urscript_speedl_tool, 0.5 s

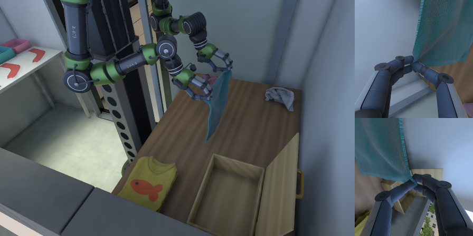R 75 521 647, 75 51 -42, 44 -86 -26, 0, tips 0 -5 142, 12 6 144, -12 5 144. L 181 521 837, 75 51 -42, -44 86 26, 0, tips 0 5 141, 12 -8 144, -12 -9 145. Base. Camera 813, -5 69 72, 100 7 0

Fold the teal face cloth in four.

speedl(in_tool([-0.002, 0.006, 0.000, 0.00, 0.00, 0.00]), a=5) # right
rq_move(255) # right
set_thumb([0.000, 0.000, 0.000]) # right
set_index([0.000, 0.000, 0.000]) # right
set_middle([0.000, 0.000, 0.000]) # right
speedl(in_tool([-0.001, -0.005, 0.000, 0.01, 0.00, -0.01]), a=5) # left
rq_move(255) # left
set_thumb([0.000, 0.000, 0.000]) # left
set_index([0.000, 0.000, 0.000]) # left
set_middle([0.000, 0.000, 0.000]) # left
set_base([0.000, 0.000, 0.000])
